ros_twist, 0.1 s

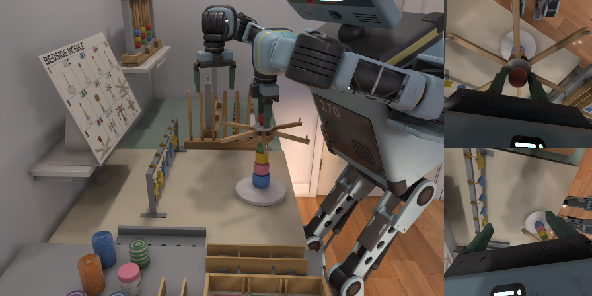R 404 -298 322, 0 0 -100, -100 3 0, 110. L 321 -94 263, 0 -1 -100, 16 99 -1, 44. Base. Camera 806 801 653, -33 -84 -43, -93 36 -1

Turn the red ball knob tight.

right_twist: {linear: {x: 0.000, y: 0.000, z: 0.000}, angular: {x: 0.00, y: 0.00, z: 0.00}}
right_gripper: {position: 0.110}
left_twist: {linear: {x: -0.004, y: -0.003, z: 0.005}, angular: {x: 0.03, y: -0.06, z: 2.07}}
left_gripper: {position: 0.044}
cmd_vel: {linear: {x: 0.000, y: 0.000}, angular: {z: 0.00}}
